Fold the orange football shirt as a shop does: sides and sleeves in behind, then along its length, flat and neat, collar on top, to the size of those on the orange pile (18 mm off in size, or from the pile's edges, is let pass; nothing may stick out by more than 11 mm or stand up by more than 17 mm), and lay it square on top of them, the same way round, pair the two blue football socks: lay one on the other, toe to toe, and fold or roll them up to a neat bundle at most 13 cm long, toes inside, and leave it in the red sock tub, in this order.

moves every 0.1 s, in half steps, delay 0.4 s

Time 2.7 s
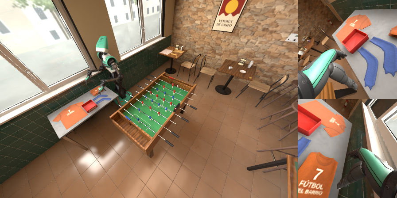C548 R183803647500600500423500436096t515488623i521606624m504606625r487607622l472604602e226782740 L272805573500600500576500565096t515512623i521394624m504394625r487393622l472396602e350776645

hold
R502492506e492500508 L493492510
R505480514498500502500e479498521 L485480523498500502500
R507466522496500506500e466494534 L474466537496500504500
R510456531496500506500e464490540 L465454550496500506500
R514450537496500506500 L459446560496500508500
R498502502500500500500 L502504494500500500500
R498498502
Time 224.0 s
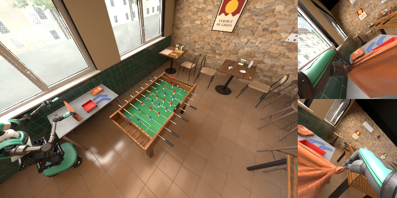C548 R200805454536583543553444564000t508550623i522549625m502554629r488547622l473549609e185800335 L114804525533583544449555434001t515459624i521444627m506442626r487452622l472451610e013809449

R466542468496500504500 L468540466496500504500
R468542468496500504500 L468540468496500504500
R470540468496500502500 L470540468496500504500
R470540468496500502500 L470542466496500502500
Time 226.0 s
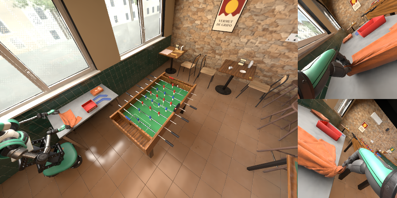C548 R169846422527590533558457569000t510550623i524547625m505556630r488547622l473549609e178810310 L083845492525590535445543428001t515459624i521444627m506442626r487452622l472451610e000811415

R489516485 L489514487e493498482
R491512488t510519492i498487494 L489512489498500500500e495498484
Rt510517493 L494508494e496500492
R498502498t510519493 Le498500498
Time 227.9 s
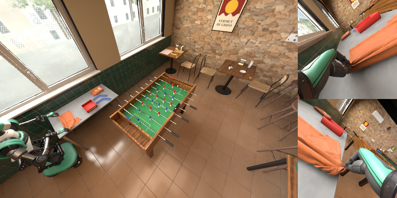C548 R164853415526591532558459570000t504550622i518549625m503556630r488547622l473549609e176811306 L078852485525591533445541427001t515459624i521444627m505442626r487452622l472450610e000811408

Lt500506500i500496499m500498500r501499498l501494499
L498498498i501500500
L498500498498500500500i500501500
L500500498498500502500
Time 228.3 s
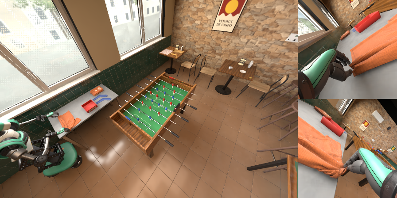C548 R164853415526591532558459570000t504550622i518549625m503556630r488547622l473549609e176811306 L078852485524592532445540427031t515476624i521429626m504429625r487428623l472431610e000810409

L500498498
hold
hold
L498500500
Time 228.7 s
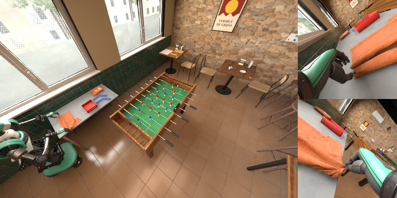C548 R164853415526591532558459570000t504550622i518549625m503556630r488547622l473549609e176811306 L078852485524592530444538427035t515478624i521428625m504428625r487428621l472426610e000809409

hold
L500500500
hold
L500498500t500498500i500503500m500502500r500502500l500502500
L500484498496502502500t500496500i500505500m500504500r500504500l500504500
L502470494494502504500m500504500l500504500
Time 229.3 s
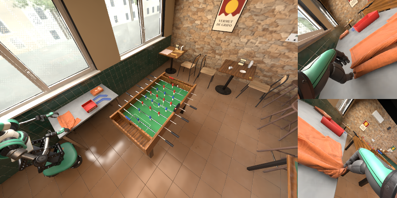C548 R164853415526591532558459570000t504550622i518549625m503556630r488547622l473549609e176811306 L078852485523593530443538427035t515478624i521428625m504428625r487428621l472426609e000809410

L504460492492502506500t500497500i500505500m500504500r500504500l500505500
L507456490492504508500t500497500m500504500r500503500
L509460488492506508500
L513470489492506508500t500501500m499500500
L523480487492506508500t500495499i500504499m500501500
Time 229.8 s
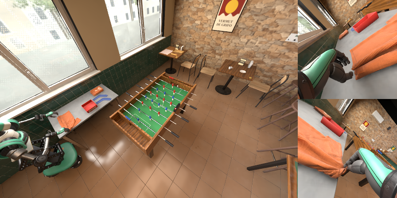C548 R164853415526591532558459570000t504550622i518549625m503556630r488547622l473549609e176811306 L078846484521594526442533426027t515475624i521433625m504433625r487432621l472430610e000805414

L535484486494506506500t500499500i501500500
L549488484494508506500t500498500i500501500m500501500
L559490483494508506500t501492498i500503499m500502499
L567490485494508508500t500500501i500499500m499500500e559530555
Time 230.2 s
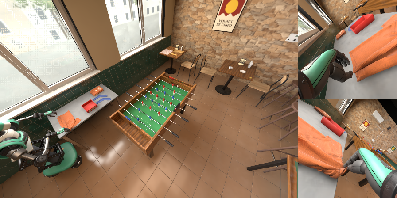C548 R164853415526591532558459570000t504550622i518549625m503556630r488547622l473549609e176811306 L080840481517596520438527426023t515473624i521436625m504435625r487435621l472432610e000800420

L577490488494508506500e578558540
L589490486494508506500m500499501
L597490485494508506500
L599494481494510506500
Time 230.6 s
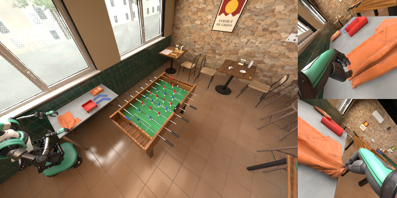C548 R164853415526591532558459570000t504550622i518549625m503556630r488547622l473549609e176811306 L093838477513598514432519429014t516467623i521439624m504436624r487435621l472432610e000800435

L597494481494510504500
L591498483496510504500
L587500480498508504500
L587504480498508502500
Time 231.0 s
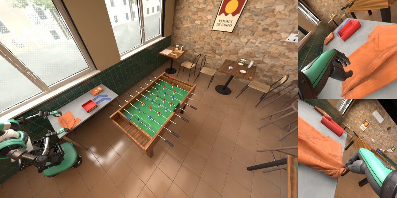C548 R164853415526591532558459570000t504550622i518549625m503556630r488547622l473549609e176811306 L113836474509599508427512433020t515471625i521436625m504435625r487435621l472432610e008814442

L589506480498508502500
L589510480498508502500
L585512482498508502500
L581514482498506502500
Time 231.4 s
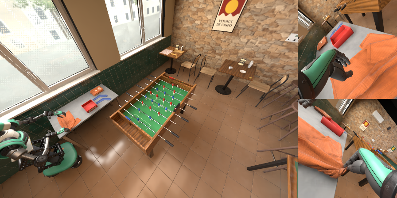C548 R164853415526591532558459570000t504550622i518549625m503556630r488547622l473549609e176811306 L133836469506600505422507438020t515471625i521436625m504435625r487435621l472432610e030818445

L577514484498506502500
L571516486498506502500
L563516487498506502500
L555518489498506500500
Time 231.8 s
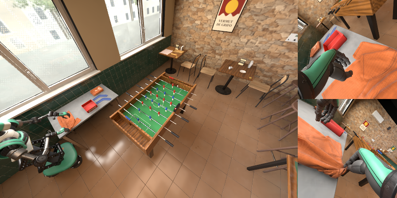C548 R164853415526591532558459570000t504550622i518549625m503556630r488547622l473549609e176811306 L151839465503600503418504443020t515471625i521436625m504435625r487435621l472432610e048818444

L547522490498504500500
L538528492498504500500
L534534494
L528540493
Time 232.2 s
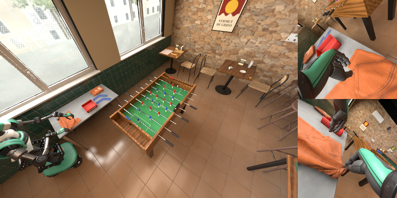C548 R164853415526591532558459570000t504550622i518549625m503556630r488547622l473549609e176811306 L165842462501600501415501447020t515471625i521436625m504435625r487435621l472432610e061816441

L524542493
L518538497
L514530497500502498500
L508518498
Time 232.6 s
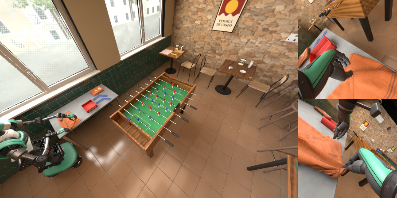C548 R164853415526591532558459570000t504550622i518549625m503556630r488547622l473549609e176811306 L173849460500600500414500449020t515471625i521436625m504435625r487435621l472432610e067815438

hold
hold
hold
hold
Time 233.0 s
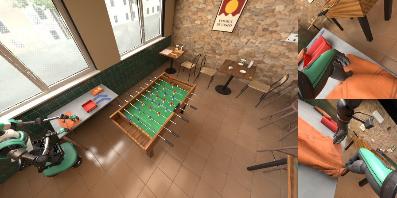C548 R164853415526591532558459570000t504550622i518549625m503556630r488547622l473549609e176811306 L176856460501600500414500449020t515471625i521436625m504435625r487435621l472432610e070816436

L504502500
L510504501502498500500
L512504501
L512504501
hold
L502502498m500499500
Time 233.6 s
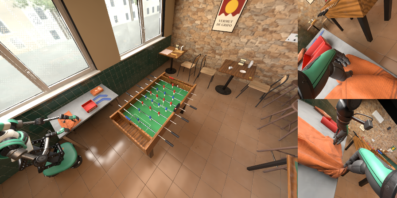C548 R164853415526591532558459570000t504550622i518549625m503556630r488547622l473549609e176811306 L177857460501600500414501449020t515471625i521436625m504435625r487435621l472432610e071815435

hold
Lt500500499
hold
L500504500
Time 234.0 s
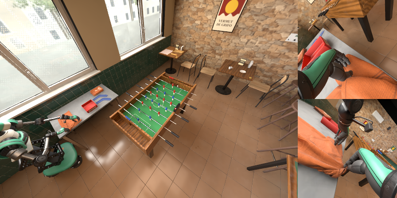C548 R164853415526591532558459570000t504550622i518549625m503556630r488547622l473549609e176811306 L179857460501600501414501449020t515471625i521436625m504436625r487435621l472432610e072815435

hold
L500504500i500499500r500501500l500502500
Lt501496499i500501500m500501500r500506500l500506500
L500506500t501491498i500503499m500502499
Lt501489498i500505499
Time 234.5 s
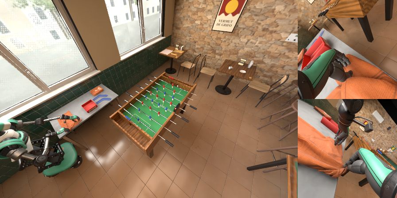C548 R164853415526591532558459570000t504550622i518549625m503556630r488547622l473549609e176811306 L179857460501600501414501449020t515472624i521436625m504436625r487435621l472432610e072815435

hold
Lt500496499m500501500
L498504500t500501500r500501500l500501500
Lt500503501i500499501m500500501l500502500
Lt500504501i500498501
